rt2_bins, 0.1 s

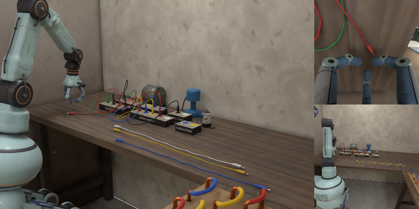R 330 111 65, -6 8 -99, -89 44 9, 27, tips 0 -22 133, 18 11 132, -18 11 132. Base. Camera -757 -1470 560, 72 64 -26, 67 -75 -1

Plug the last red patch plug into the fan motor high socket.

0 127 126 123 128 128 129 206 128 128 128 128 128 128 128 128 128 128 128 128
